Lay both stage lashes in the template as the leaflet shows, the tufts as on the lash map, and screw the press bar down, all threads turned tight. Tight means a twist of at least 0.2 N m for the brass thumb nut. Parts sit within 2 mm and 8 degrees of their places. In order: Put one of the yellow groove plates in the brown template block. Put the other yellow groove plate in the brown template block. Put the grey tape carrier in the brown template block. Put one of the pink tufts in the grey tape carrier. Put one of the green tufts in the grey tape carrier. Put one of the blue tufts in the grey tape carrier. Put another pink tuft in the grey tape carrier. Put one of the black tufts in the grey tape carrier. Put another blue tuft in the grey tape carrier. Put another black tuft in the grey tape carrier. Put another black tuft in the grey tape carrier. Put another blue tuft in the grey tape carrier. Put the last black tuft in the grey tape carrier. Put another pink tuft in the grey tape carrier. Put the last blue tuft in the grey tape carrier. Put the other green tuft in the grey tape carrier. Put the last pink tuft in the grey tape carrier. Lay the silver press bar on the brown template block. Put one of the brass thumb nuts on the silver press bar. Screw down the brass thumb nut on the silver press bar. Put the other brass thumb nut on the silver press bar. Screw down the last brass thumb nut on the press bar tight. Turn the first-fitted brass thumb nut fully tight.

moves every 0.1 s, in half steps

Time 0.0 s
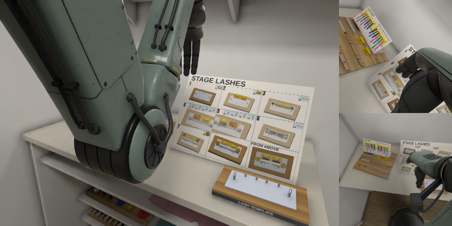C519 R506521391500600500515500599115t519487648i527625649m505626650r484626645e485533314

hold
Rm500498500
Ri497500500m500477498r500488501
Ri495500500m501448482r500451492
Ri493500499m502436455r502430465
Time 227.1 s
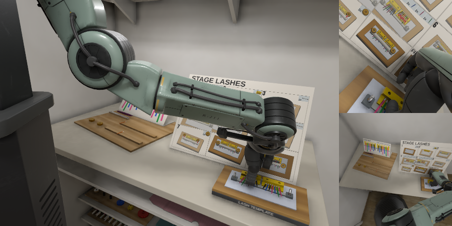C519 R560590380503600508541492591024t523526628i522586631m508553590r487549580e469510349

hold
hold
Rt499501500
hold
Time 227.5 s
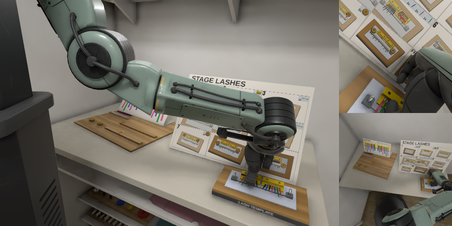C519 R560590380503600508541492591024t522526628i522586631m508553590r487549580e469510349

hold
hold
R501500498500504500500
R504500497500510500500t500500501
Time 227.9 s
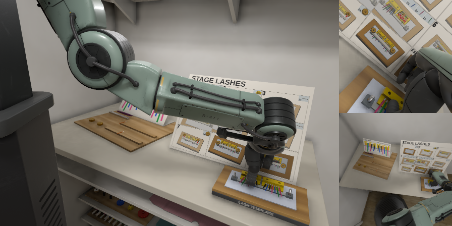C519 R560590379503600508542492590023t522527628i522586631m508553590r487549580e469510349

R504500497500512500500
R504500497501512498500
R504500497501512498500
R503502499500512500500t500499500
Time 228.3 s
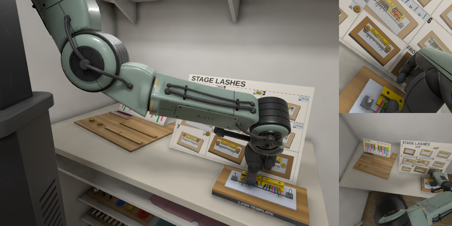C519 R561590379504600508550491586023t522527629i522586631m508553590r487549580e466511349

hold
R500500500
R500498500
R500494500
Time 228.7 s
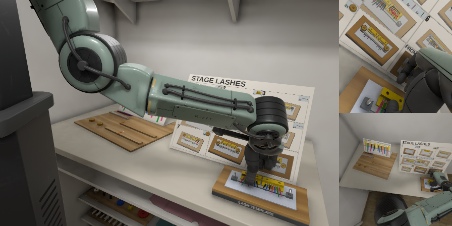C519 R561590379504600507553492585023t522527629i522586631m508553590r487549580e465512350

R500490500
R500486500
R500482500
R500480500
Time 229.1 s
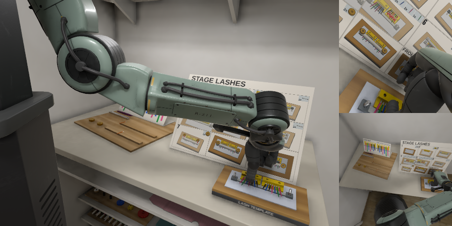C519 R561587379504600507553491585023t522527629i522586631m508553590r487549580e464512350

hold
hold
R500500500
hold
R501498498
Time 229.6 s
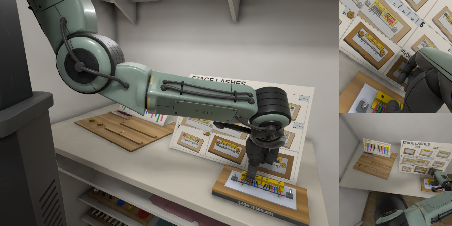C519 R562586379504600507553492585023t522527629i522586631m508553590r487549580e464512350

R505494487
R510490476
R511490474
R509490478
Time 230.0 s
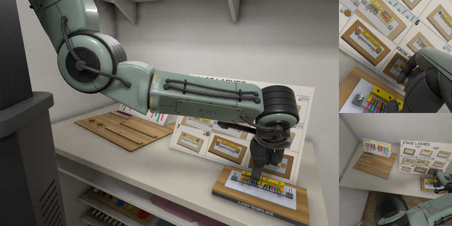C519 R563584375504600507553491585023t522527629i522586631m508553590r487549580e465512348

R506494488
hold
hold
R499480502t500502500i500498500
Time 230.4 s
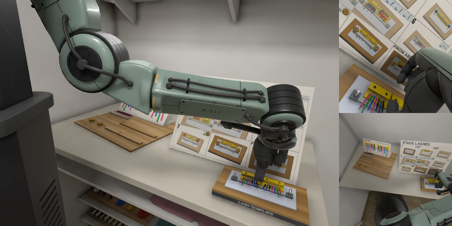C519 R564583373504600507553491585023t522527629i522586631m508553590r487549580e466511348

R494462504t500505500i500495500
R473460522
R450466544500502500500i501495500
R427480564i501495500
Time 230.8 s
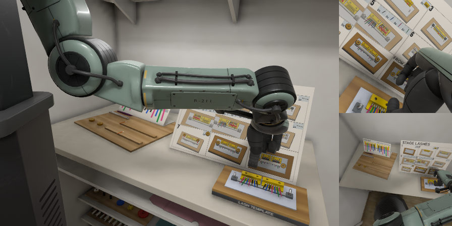C519 R559575378505600507553491584016t522531629i523581631m508553590r487549580e458514350

R412494576499502502500t500501500
R407500581499502502500t500502500
R406502582500502500500t501504500i500499500
R407502581t501500499i500499499
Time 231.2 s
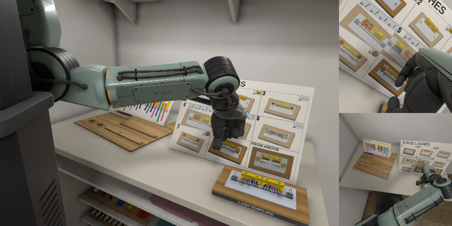C519 R538574395505600506555493583012t522534629i524577631m508553590r487549580e438519353

R407500581502502501500t501503498i501495498m500500498r500500498
R407500581502504501500t500502500i499500500m499500500r499500500
R409502581t500502500i500498500r500500499
R413502579502502501500t499500501i499502501m500500501r500500501
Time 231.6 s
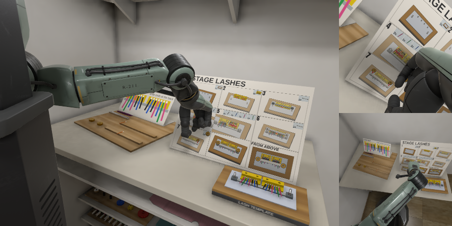C519 R518574413505600505557493582009t523536628i524575630m508553589r486549579e422520350

R415500573501502503500
R419500571502502501500
R423500571502502501500i500501500
R428504571501502503500
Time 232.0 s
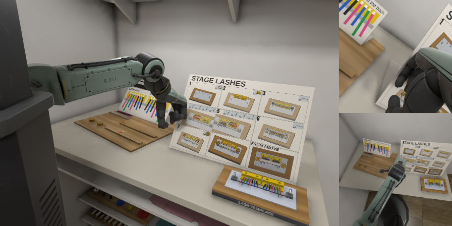C519 R499574429504600505559493581009t522536629i524576630m508553589r487549580e417519344

R432504575502502501500
R435504579502502501500
R435506583502502501500
R435508588501504503500
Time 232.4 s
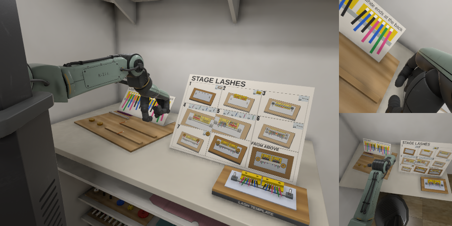C519 R484575447505600505560493579010t522536629i524576630m508553589r487549580e421519344

R432508593
R428508596499502502500
R428508598499502502500
R428506598502502501500
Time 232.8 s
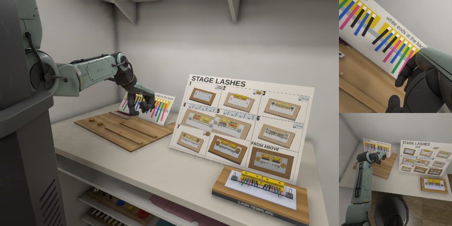C519 R468577468504600504562495578010t522536629i524576630m508553589r487549580e427519357

R428506598502502501500
R428508598501502503500
R428508598501502503500
R428506596500502500500
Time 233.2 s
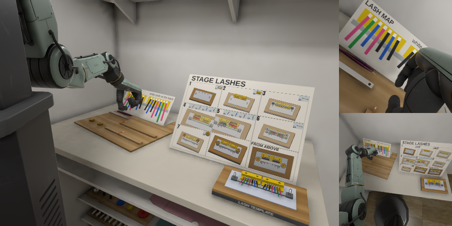C519 R452579490504600504564495577010t522536629i524576630m508553589r487549580e428516376

R434506590500502500500
R441510580
R454522560
R470534541
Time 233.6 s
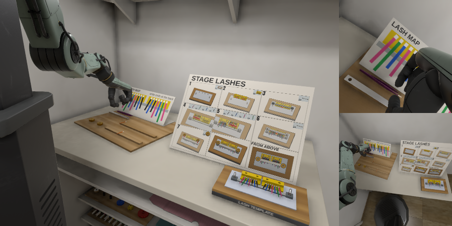C519 R438582508504600503565495576010t522536629i524576630m508553589r487549580e424509396

R486538520
R497532505
R503520499
hold
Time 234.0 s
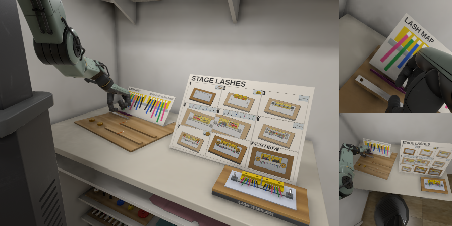C519 R436589511504600504565495576010t522536629i524576630m508553589r487549580e423507401

R501500498
hold
R501502498
R498510495504502497500
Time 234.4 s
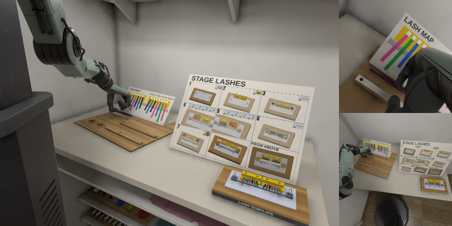C519 R436589511504600504565495576010t522536629i524576630m508553589r487549580e423507401

R495518493511502492500
R495518493
R496514495504500497500
R498514499
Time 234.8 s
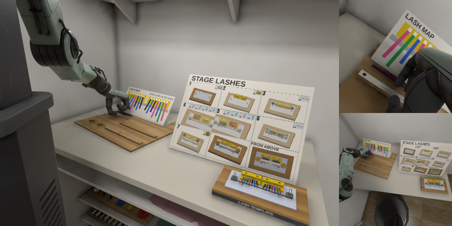C519 R436593509508599509565488575010t522536629i524576630m508553589r487549580e422508399

R499516502
R498512499
R497506496
R496502494
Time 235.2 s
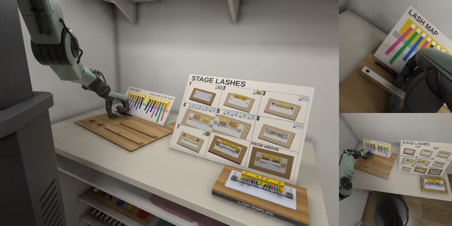C519 R435596509508599509565488575010t522536629i524576630m508553589r487549580e421507400

R495500493499500502500
R493502492495500504500
R493504492493500505500
R497504496493500505500
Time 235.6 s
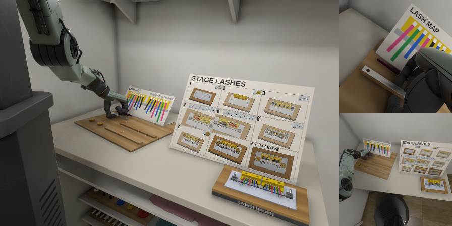C519 R434596507505600506565492575010t522536629i524577630m508553589r487549580e421508399

R503504504495500504500
R504502505
hold
Rt501501500
hold
Ri500499500
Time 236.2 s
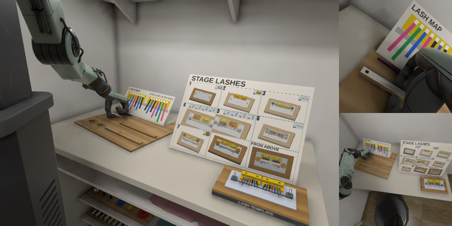C519 R434596508503600504566495575009t522536628i524577630m508553589r487549580e422507401

Rt500504500i500496500
Rt500504500i501495500
Ri501495500
Rt500502500i501495500
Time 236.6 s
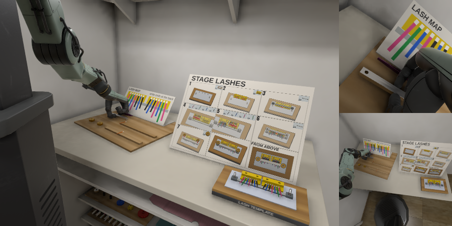C519 R434596508503600504566495575004t522539628i524571631m508553589r487549580e422507401

Ri500501500
Rt500499500
Rt500500499i500497499r500500499
Rt500503498i500493498m500500496r500500496
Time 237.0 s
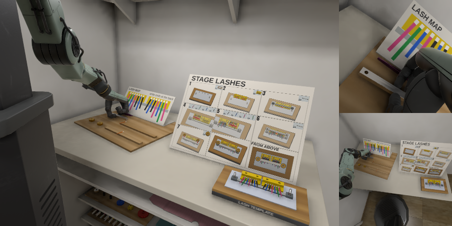C519 R434596508503600504566495575003t522540628i524571630m508553589r487549579e422507401

Rt500506498i501491497
Rt501506498i501494497m500500496r500500496
Rt501507498i501493497m500500496r500500497
Rm500500496r500500497
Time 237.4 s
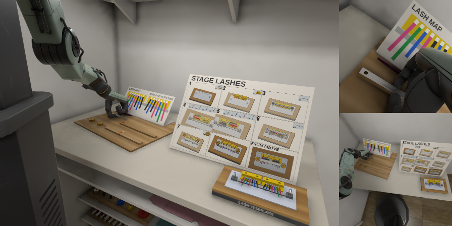C519 R434596508503600504566495575001t522540628i524569630m508553583r487549574e422507401

Rm500500496r500500497
Rm500500496r500501497
hold
Rm500500497r500501497
